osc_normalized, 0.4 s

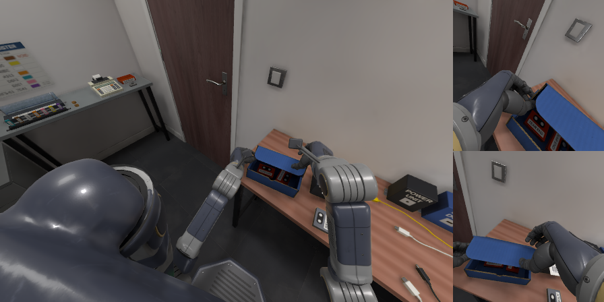R 499 -1 209, 28 35 -89, 96 -16 24, 40, tips 15 19 125, 21 74 126, 3 75 126, -13 75 122, -28 77 109. L 518 160 111, 75 -45 -49, -52 -85 -1, 4, tips 16 -35 125, 22 -55 126, 4 -53 125, -12 -51 121, -28 -49 109. Base. Camera 100 41 601, 58 35 -74, 52 -86 0

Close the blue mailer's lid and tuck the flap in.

[0.092, 0.468, -0.043, -0.234, 0.041, 0.229, 0.16, 0.000, 0.000, 0.000, 0.000, 0.000, 0.000, 0.000, 0.000, 0.000, 0.000, 0.000, 0.000, 0.000, 0.000, 0.000, 0.001, 0.002, 0.000, 0.000, 0.000, 0.000, 1.00, 0.000, 0.000, 0.000, 0.000, 0.000, 0.000, 0.000, 0.000, 0.000, 0.000, 0.000, 0.000, 0.000, 0.000, 0.000, 0.000, 0.000, 0.000]
